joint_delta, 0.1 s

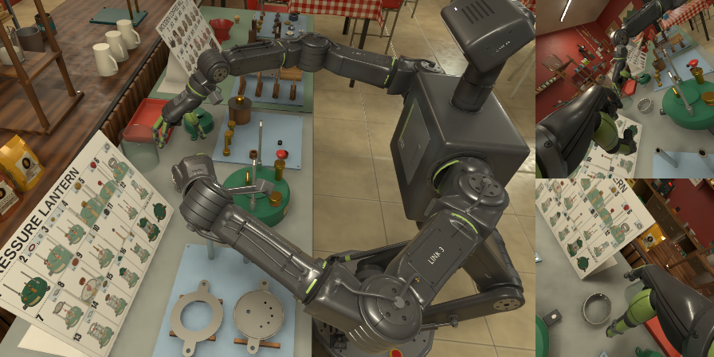R joints 96 14 -91 53 85 -58 17, 684 -53 168, 0 0 -100, 91 41 0, 96, tips 15 -12 123, 24 104 125, 6 106 125, -10 41 66, -21 39 60. L joints 92 53 -78 80 129 -59 -47, 563 191 246, 14 -34 -93, -37 85 -37, 28, tips 16 -17 107, 16 -76 108, 6 -44 74, -10 -40 66, -21 -39 59. Torso joints 343. Base. Camera 408 705 808, 3 -71 -71, -99 -9 5

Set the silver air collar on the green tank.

R451506485516463550521500t500500500i500502499m500499500r500500500l500500499 L495501500501500503496501t500500500m500500499l499500500 T504 B500500500
